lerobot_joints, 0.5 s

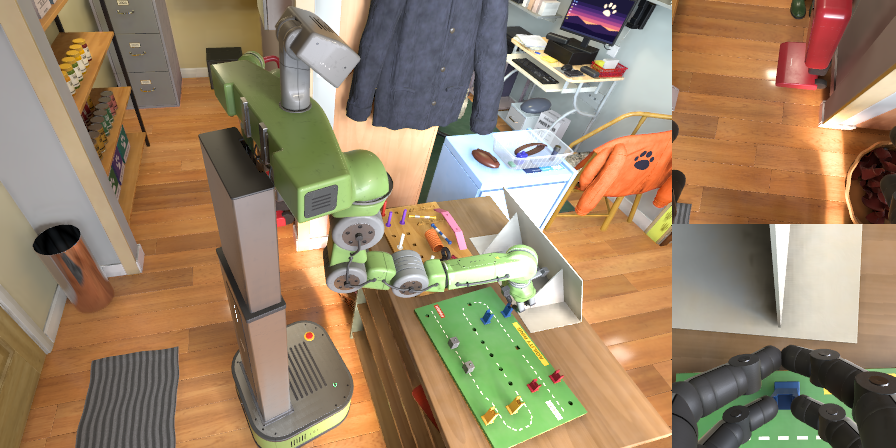R joints 22 -3 67 38 159 93 -131, 613 -380 91, 41 -4 -91, -15 -99 -2, 0, tips 18 -8 145, 18 6 146, -18 12 147, -18 -12 147. L joints 84 -15 88 65 129 138 -146, 138 678 314, 8 49 -87, 99 -17 0, 126, tips 18 74 147, 18 -74 147, -18 -74 147, -18 74 147. Torso joints 742. Base. Camera -280 -704 1093, 38 61 -70, 88 -47 6
{"right_j1.pos": 22.1, "right_j2.pos": -3.5, "right_j3.pos": 66.8, "right_j4.pos": 37.8, "right_j5.pos": 159.4, "right_j6.pos": 92.7, "right_j7.pos": -131.1, "right_grip.pos": 0, "right_thumb_x.pos": 18.4, "right_thumb_y.pos": -7.9, "right_thumb_z.pos": 145.4, "right_index_x.pos": 18.4, "right_index_y.pos": 5.5, "right_index_z.pos": 145.8, "right_middle_x.pos": -18.4, "right_middle_y.pos": 11.8, "right_middle_z.pos": 146.7, "right_ring_x.pos": -18.4, "right_ring_y.pos": -12.2, "right_ring_z.pos": 146.5, "left_j1.pos": 84.2, "left_j2.pos": -15.0, "left_j3.pos": 87.6, "left_j4.pos": 65.2, "left_j5.pos": 129.3, "left_j6.pos": 138.4, "left_j7.pos": -145.8, "left_grip.pos": 100, "left_thumb_x.pos": 18.4, "left_thumb_y.pos": 74.0, "left_thumb_z.pos": 146.6, "left_index_x.pos": 18.4, "left_index_y.pos": -74.1, "left_index_z.pos": 146.5, "left_middle_x.pos": -18.4, "left_middle_y.pos": -74.1, "left_middle_z.pos": 146.5, "left_ring_x.pos": -18.4, "left_ring_y.pos": 74.1, "left_ring_z.pos": 146.5, "t1.pos": 742.2, "forward.pos": 0.0, "left.pos": 0.0, "turn_left.pos": 0.0}

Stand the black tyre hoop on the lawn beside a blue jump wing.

{"right_j1.pos": 15.5, "right_j2.pos": -8.6, "right_j3.pos": 75.1, "right_j4.pos": 42.6, "right_j5.pos": 147.6, "right_j6.pos": 103.1, "right_j7.pos": -115.8, "right_grip.pos": 14, "right_thumb_x.pos": 18.4, "right_thumb_y.pos": -18.2, "right_thumb_z.pos": 146.8, "right_index_x.pos": 18.4, "right_index_y.pos": 17.8, "right_index_z.pos": 146.7, "right_middle_x.pos": -18.4, "right_middle_y.pos": 17.6, "right_middle_z.pos": 147.1, "right_ring_x.pos": -18.4, "right_ring_y.pos": -17.7, "right_ring_z.pos": 147.1, "left_j1.pos": 84.2, "left_j2.pos": -15.0, "left_j3.pos": 87.7, "left_j4.pos": 65.2, "left_j5.pos": 129.3, "left_j6.pos": 138.5, "left_j7.pos": -145.8, "left_grip.pos": 100, "left_thumb_x.pos": 18.4, "left_thumb_y.pos": 74.0, "left_thumb_z.pos": 146.6, "left_index_x.pos": 18.4, "left_index_y.pos": -74.1, "left_index_z.pos": 146.5, "left_middle_x.pos": -18.4, "left_middle_y.pos": -74.1, "left_middle_z.pos": 146.5, "left_ring_x.pos": -18.4, "left_ring_y.pos": 74.1, "left_ring_z.pos": 146.5, "t1.pos": 742.6, "forward.pos": 0.1, "left.pos": 0.0, "turn_left.pos": 0.0}
